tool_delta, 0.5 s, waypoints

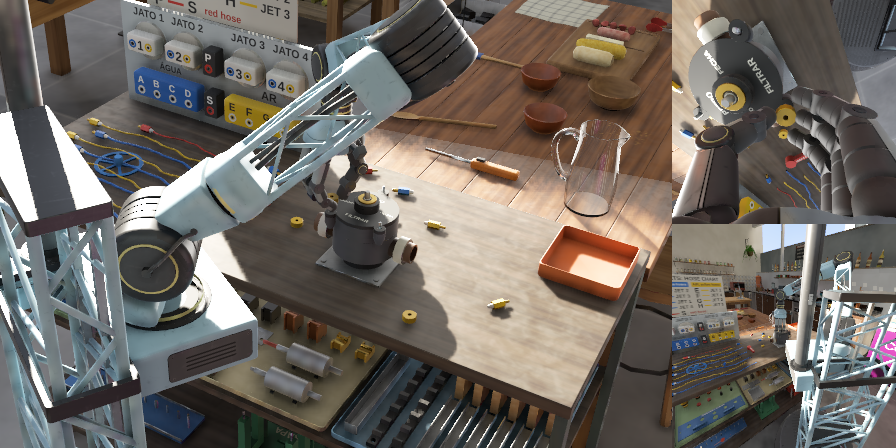R 32 1017 1624, 0 100 0, -89 0 -46, 23, tips 0 -22 176, 30 17 177, 0 24 179, -30 16 177. Base. Camera 2010, 2 56 83, 100 -4 0

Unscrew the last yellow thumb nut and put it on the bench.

R505537489500500532483t500518492i500492497m500481493r500493497 B500500500
